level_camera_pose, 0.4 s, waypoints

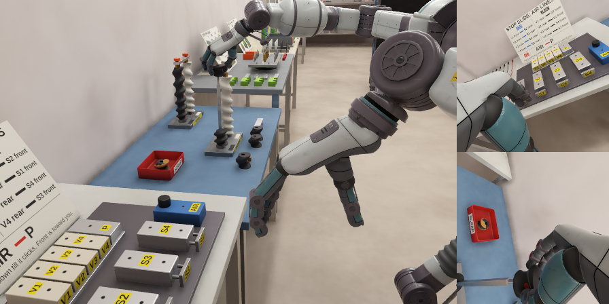R -53 311 1521, -23 84 49, -92 -3 -39, 38, tips 22 28 153, 33 84 155, 9 89 155. L 109 334 505, 0 100 0, 100 0 0, 119, tips 22 14 152, 30 -130 154, 6 -130 154. Base. Camera 664, -1 40 92, 100 4 0
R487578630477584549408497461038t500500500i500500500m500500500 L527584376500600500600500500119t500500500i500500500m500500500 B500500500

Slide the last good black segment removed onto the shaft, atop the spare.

R487618630477584549408497461024t501513498i500493498m499491497
